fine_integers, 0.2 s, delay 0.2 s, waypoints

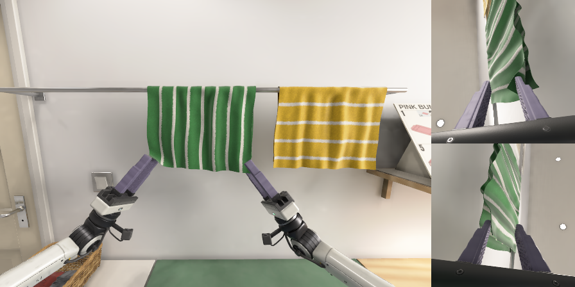R 644 -100 1259, 34 58 74, -91 -1 43, 46. L 642 207 1275, 35 -57 74, 91 1 -42, 47. Base. Head 0 8. Camera 162 0 1400, 99 0 -14, 0 -100 0
64437,-10050,125864,-1432,8178,16330,4567,64176,20722,127548,1349,8134,-16158,4663,0,0,0,15,1405

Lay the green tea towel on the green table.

64669,-10044,125895,-1426,8183,16329,4567,64459,20664,127576,1326,8152,-16167,4663,33,1,4,15,1457
